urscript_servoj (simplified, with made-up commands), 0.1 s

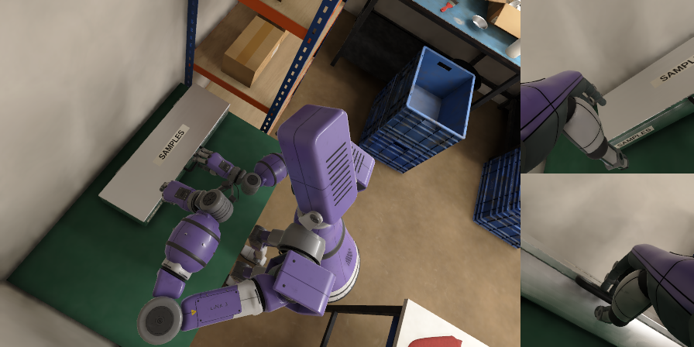R joints 36 40 -60 124 -56 -68 85, 475 -107 72, 76 -2 -65, 65 -2 76, 25, tips 15 27 124, 21 66 125, 4 67 125, -13 67 122. L joints 115 46 -87 138 -133 93 -90, 448 93 212, 15 0 -99, -99 1 -15, 57, tips 15 3 125, 15 -96 126, 6 -44 74, -10 -40 66. Torso joints 442. Base. Camera 287 357 1175, -4 -45 -89, -87 -42 25
right: servoj([0.6294, 0.6924, -1.0455, 2.1668, -0.9810, -1.1829, 1.4899])
right: rq_move(189)
right: set_thumb([0.015, 0.027, 0.124])
right: set_index([0.021, 0.066, 0.125])
right: set_middle([0.004, 0.067, 0.125])
right: set_ring([-0.013, 0.067, 0.122])
left: servoj([2.0084, 0.8050, -1.5191, 2.4149, -2.3203, 1.6196, -1.5731])
left: rq_move(102)
left: set_thumb([0.015, 0.003, 0.125])
left: set_index([0.015, -0.096, 0.126])
left: set_middle([0.006, -0.044, 0.074])
left: set_ring([-0.010, -0.040, 0.066])
set_torso([0.442])
set_base([0.000, 0.000, 0.0000])

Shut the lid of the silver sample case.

right: servoj([0.6121, 0.7038, -1.0449, 2.2104, -0.9839, -1.2033, 1.4680])
right: rq_move(188)
right: set_index([0.021, 0.066, 0.126])
right: set_ring([-0.012, 0.067, 0.122])
left: rq_move(104)
left: set_index([0.015, -0.095, 0.126])
